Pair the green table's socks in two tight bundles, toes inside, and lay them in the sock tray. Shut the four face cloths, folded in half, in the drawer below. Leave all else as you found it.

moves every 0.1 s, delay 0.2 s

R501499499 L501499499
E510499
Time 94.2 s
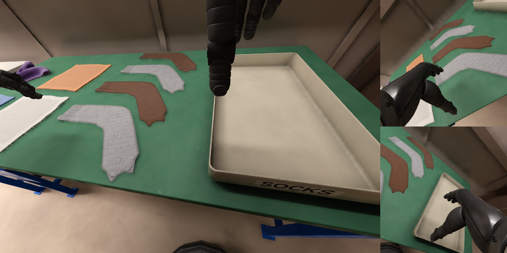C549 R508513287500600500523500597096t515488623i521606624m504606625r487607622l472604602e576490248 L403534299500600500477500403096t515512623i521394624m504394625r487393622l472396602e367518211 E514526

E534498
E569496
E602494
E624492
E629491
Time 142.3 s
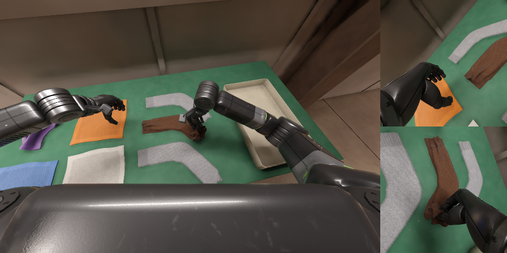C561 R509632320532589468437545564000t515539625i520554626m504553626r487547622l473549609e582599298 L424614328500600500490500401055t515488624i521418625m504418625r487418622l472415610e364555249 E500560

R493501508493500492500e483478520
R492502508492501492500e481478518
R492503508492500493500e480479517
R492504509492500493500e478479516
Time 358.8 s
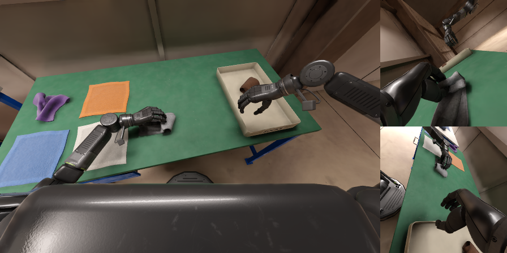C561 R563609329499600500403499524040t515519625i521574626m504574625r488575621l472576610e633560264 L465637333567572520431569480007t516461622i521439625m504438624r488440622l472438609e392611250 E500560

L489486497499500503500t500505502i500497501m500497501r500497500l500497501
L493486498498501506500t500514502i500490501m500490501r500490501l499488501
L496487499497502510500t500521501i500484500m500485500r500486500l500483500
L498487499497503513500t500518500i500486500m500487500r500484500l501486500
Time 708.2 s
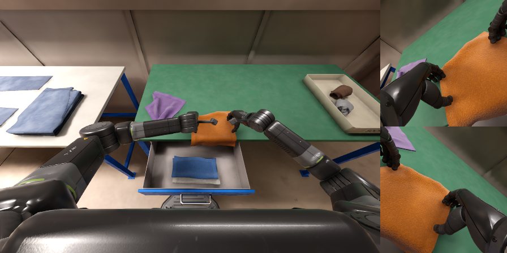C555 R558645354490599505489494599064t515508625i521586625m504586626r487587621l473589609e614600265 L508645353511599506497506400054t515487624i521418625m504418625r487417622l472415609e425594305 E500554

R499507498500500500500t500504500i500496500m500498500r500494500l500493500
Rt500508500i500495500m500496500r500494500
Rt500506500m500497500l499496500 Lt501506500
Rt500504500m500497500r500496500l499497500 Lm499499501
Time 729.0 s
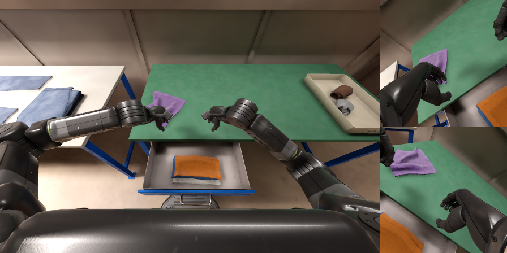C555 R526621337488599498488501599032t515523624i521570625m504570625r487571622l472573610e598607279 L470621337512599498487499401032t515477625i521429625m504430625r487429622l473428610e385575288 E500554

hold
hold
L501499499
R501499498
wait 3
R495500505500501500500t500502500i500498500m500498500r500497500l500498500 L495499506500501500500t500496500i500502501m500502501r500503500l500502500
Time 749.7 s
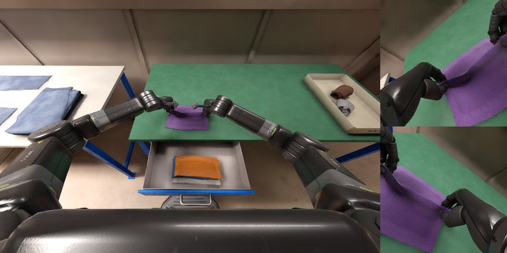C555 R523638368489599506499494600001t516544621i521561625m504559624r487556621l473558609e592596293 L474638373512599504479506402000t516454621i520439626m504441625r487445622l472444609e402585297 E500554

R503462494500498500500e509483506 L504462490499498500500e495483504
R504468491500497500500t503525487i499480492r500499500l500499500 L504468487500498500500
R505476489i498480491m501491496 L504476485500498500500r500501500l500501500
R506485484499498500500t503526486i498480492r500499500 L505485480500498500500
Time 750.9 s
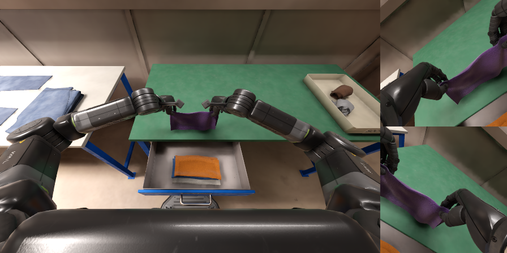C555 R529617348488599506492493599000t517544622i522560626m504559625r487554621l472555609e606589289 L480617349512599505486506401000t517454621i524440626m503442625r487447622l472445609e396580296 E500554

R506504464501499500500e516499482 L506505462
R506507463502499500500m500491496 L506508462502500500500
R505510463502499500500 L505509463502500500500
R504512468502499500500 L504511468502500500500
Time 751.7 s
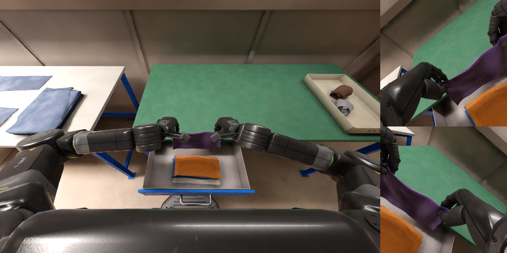C555 R533623324488599511489488599000t517544622i522560626m504559625r487554621l472555609e616590274 L483623325512599510487512402000t517454621i524440626m503442625r487447622l472445609e395587292 E500554

R500532492515500500500i498479491 L499533491515500500500t502476487
R500533497515500500500e500515476 L500533497515500500500
R500532502515500500500e498514480 L500532502515500500500m501509496
R499529506515500500500e495514483 L500529507515500500500
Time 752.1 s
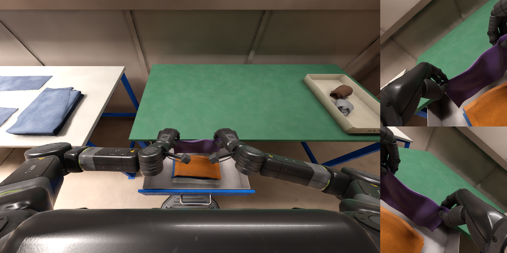C555 R533635321488595528489471595000t516545622i521561626m504559625r487554621l472555609e618596264 L483635321512595528487529405000t518454621i524439626m503442625r487447622l472445609e395595285 E500554

R499529507515500500500e493515484 L500530507515501500500
R500529502511500500500 L500529502511501500500
R500530495506500500500 L500530494
R500523486499500500500 L500523485499500500500
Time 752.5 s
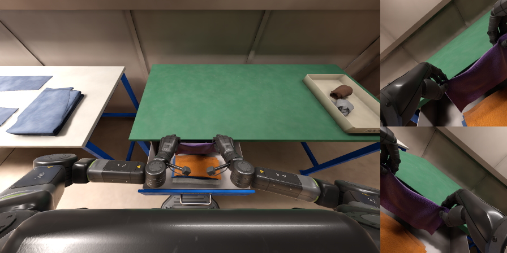C555 R532646323488588546489453588000t516545621i520561626m504559625r487554621l472555609e616602257 L483646324512588546487547413000t518453621i524439626m504443625r487447622l472445609e396601279 E500554

R500517479493500500500 L499517479493500500500
R500509477491500500500 L499508478491500500500e499502496
R500505479492500500500 L499504480492500500500e498500498
R500501488495500500500 L500501488495500500500
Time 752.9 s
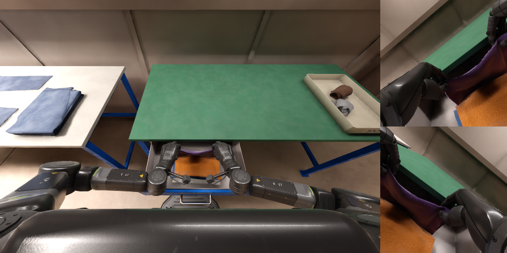C555 R532655318488589543488455589000t516545621i520561626m504559625r487554621l472555609e615605253 L483655318512589543487545412000t518453621i524439626m504443625r487447622l472445609e397606275 E500554

Lt502476487
R500499500
Lr500501500
Li496521491
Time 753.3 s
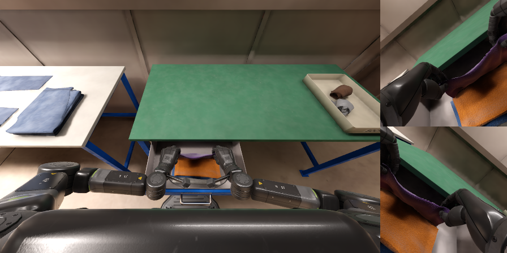C555 R532655313488592538489461591000t516545621i520561626m504559625r487554621l472555609e616604251 L483655313512592538487539409000t518453621i524439626m504442625r487447622l472445609e396606275 E500554

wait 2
R499500502 L499500501
Li498522491
hold
L500500501
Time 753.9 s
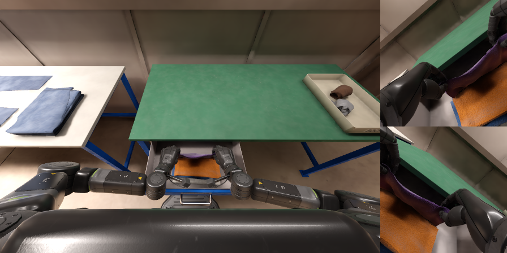C555 R532655313488592538488461591000t516545621i520561626m504559625r487554621l472555609e616604251 L483655314512592538487539409000t517453621i522439626m503443625r487448622l472445609e396606275 E500554

hold
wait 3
R500500499499500500500 L500500499499500500500
R500501497498500500500 L500501497498500500500
R500501495497500500500 L500501495497500500500
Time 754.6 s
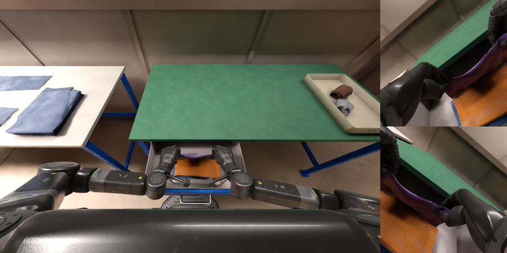C555 R532655313488592538488461591000t516545621i520561626m504559625r487554621l472555609e616604252 L483656314512592538487539409000t518453621i524439626m504443625r487448622l472445609e396606275 E500554

R500502494497500500500 L500501494497500500500
R500502494497500500500 L500501495497500499500
R500502495497500500500 L500502495497500499500
R500502495496500500500 L500503495496499500500
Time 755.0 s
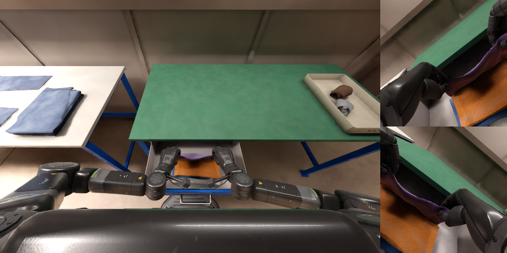C555 R532656312488593535488463592000t516545621i520561626m504559625r487554621l472555609e616604251 L483656312512593535487536408000t518453621i524439626m504443625r487448622l472445609e396606274 E500554

R500502495496500500500 L500503495496499500500
R500502495496500500500 L500502495496500500500
R500502496497500500500 L500502495497500500500
R500503496497500500500 L500502495497500500500
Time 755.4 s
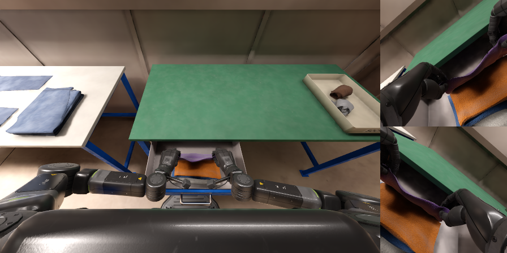C555 R532657309488594531489468594000t516545622i520561626m504559625r487554621l472555609e616604251 L484657310512594531488532406000t518453621i524439626m504443625r487448622l472445609e396606274 E500554

R500503495496500500500 L500503495496500500500l500501500
R500503495496500500500 L500503496496500500500
R500503496496500500500e500498504 L499503496496500500500
R500503496496500500500 L500503496496500500500
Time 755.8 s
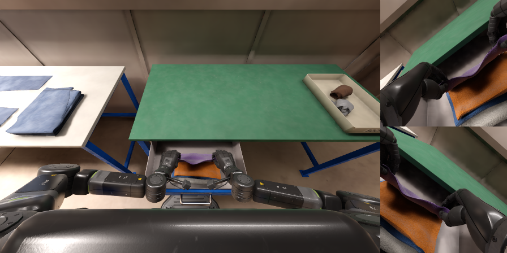C555 R532658307488596527489472595000t516545622i520561626m504559625r487554621l472555609e617603251 L484658307512596527488528405000t518453621i524439626m504443625r487448622l472445609e396606273 E500554

R500503496496500500500 L500503496496500500500
R499504496496500500500 L500504496496500500500
R499504496496500499500 L500504496496500500500
R499504496496500500500 L499504497496500500500
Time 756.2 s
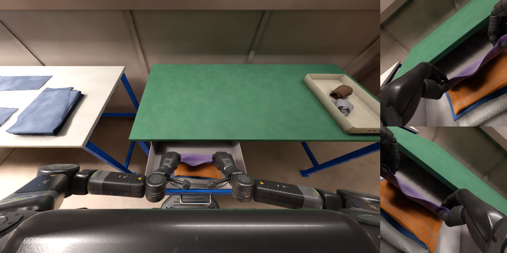C555 R533660305488597522489477597000t516545622i520561626m504559625r487554621l472555609e617603252 L484660306512597522488523404000t518453621i524439626m504443625r487448622l472446609e396606273 E500554

R500504496496500500500 L499504497496500500500
R500504497496500500500 L499504497496500500500e500498503
R500504497496500500500 L500504496496500500500e500498503
R500504497496500500500 L500505497496500500500e500499502
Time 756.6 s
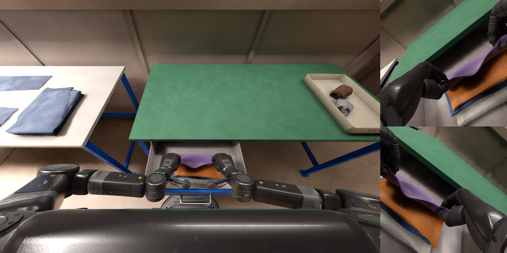C555 R532662303488598517489481598000t516545622i520561626m504559625r487554621l472555609e617603252 L484662304512598517488518402000t517453621i524439626m504443625r487448622l472446609e396606273 E500554

R500505497496500500500 L500505497496500500500
R500504497 L500504498
R499502499498500500500
hold
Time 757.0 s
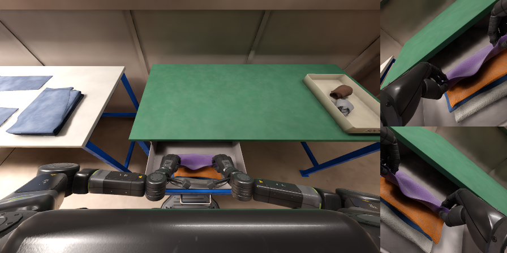C555 R532663302488599512489486598000t516545622i520561626m504559625r487554621l472555609e617603252 L484664302512599512488513402000t517454621i524439626m504443625r487448622l472446609e396606274 E500554

L499500500
hold
R500499500t503525487
Rt502515493i500486495m501496498r500504501l500504500 L500499500t500486493i497514495m501504498r500495500l500495500
Rt500495500i500499498m500505500r500509501l500511500 Lt498507500i497501498m501494500r500488500l500491500
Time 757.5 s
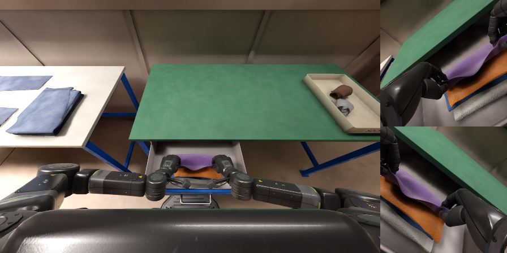C555 R532664301488599511489488599000t516545622i520561626m504558625r487554621l472555609e616603253 L483664302512599511488513402000t517454621i524439626m504443625r487448622l472446609e396606274 E500554

Rt499481502i500508499m500511500r500514500l500515500 Lt498521503i498492499m500488500r500485500l500484500
Rt498478503i500510500m500511501r500510499l500509500 Lt498523503i498490499m500488500r500490500
Rt499481502m500507500r500508500l500508500 Lt499519502i499491500r500492500l501491500
Rt500493501m500502500 Lt500507500i500497500
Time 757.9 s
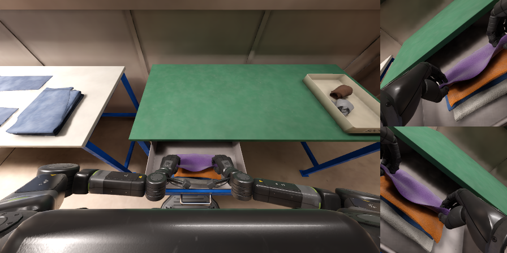C555 R532664301488599511489488599017t516534623i521565625m504566625r487565622l472568610e616603253 L484664302512599511488512402017t515467623i521435625m504434625r487435622l472433609e396606274 E500554

Rt500499500i500501500 Lt500501500m500500501
Rt500502500i500499500r500501500 Lm500501500
Ri500499500
Lt500499500
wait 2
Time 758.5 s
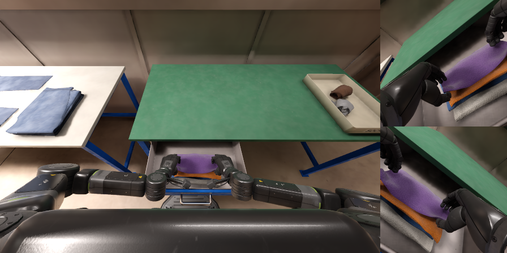C555 R532664301488599511489488599032t515523624i521570626m504570625r487571622l472573610e617603253 L484664302512599511488512402032t515477624i521430625m504430625r487429622l473427609e396606274 E500554

R500499497498500500500 L500499497497500500500
R500498493495500500500 L500498493494500500500
R500496489490500500500 L499496488490500499500
R500495486487500499500 L499495485487500499500
R499493485486499500500 L499493484485501500500
R499491485486499500500 L500491486486501500500e499493509
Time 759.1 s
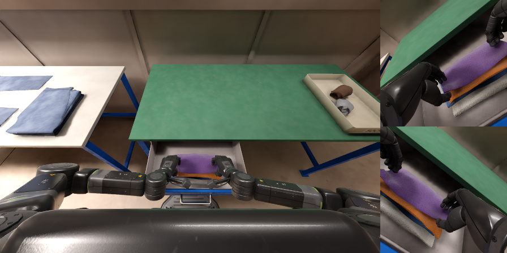C555 R532664299488599505489494599032t515523624i521570626m504570625r487571622l472573610e617602253 L484664299512599505488506401032t515477624i521430625m504430625r487429622l473427609e396606274 E500554

R500486491489500500500 L500487491489500500500e499492510
R500482497493500499500 L500482497493500500500
R500478502 L499478502
R499477504500500500500 L499477505500500500500
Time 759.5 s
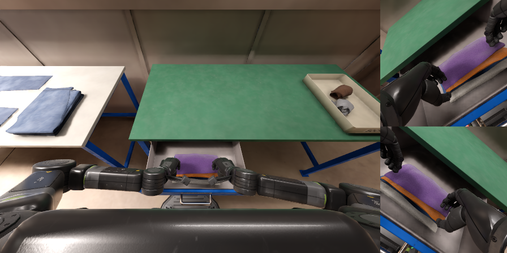C555 R532660293488598488488511599032t515523624i521570626m504570625r487571622l472573610e618600256 L484660293513598487487489401032t515477624i521430625m504430625r487429622l473427609e395603276 E500554

R500479509502500500500e502493509 L500479509502500500500
R500481514503500500500 L500481514503500500500
R500483519503500500500 L500483518504500500500
R499485522504500500500 L500485522504500500500
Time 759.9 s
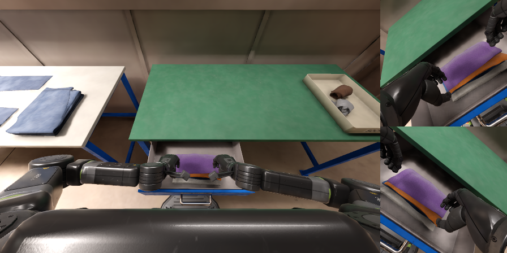C555 R532652294488598486488512599032t515523624i521570626m504570625r487571622l472573610e619598258 L483652294513598486487487402032t515477624i521430625m504430625r487429622l473427609e394601279 E500554

R499485524504500500500 L500485524504500500500e501490512
R500485523504500500500 L500485524504500500500
R501484522503500500500 L499485522503500500500
R502485520503500500500 L498485520503500500500
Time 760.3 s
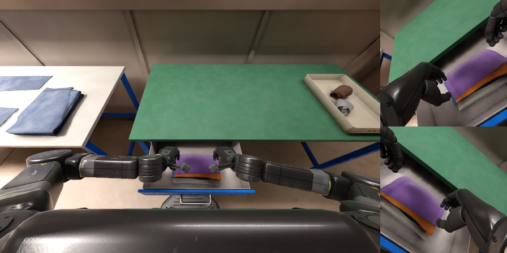C555 R532646302488599491488507599032t515523624i521570626m504570625r487571622l472573610e618597262 L483646302512599491487492401032t515477624i521430625m504430625r487429622l473427609e395598282 E500554

R502484519503500500500 L497484519
R504484519 L496484519502500500500
R505484519502500500500 L495484519503500500500
R506485519502500500500 L494485518
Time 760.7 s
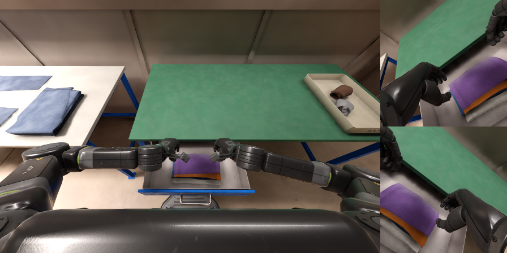C555 R533641310488599495488503599032t515523624i521570626m504570625r487571622l472573610e618595266 L483641310512599494487496401032t515477624i521430625m504430625r487429622l473427609e394594285 E500554

R505487516502500500500 L494487515502500500500
R504489511502500500500 L495490512
R502494505 L497494506501500500500
hold
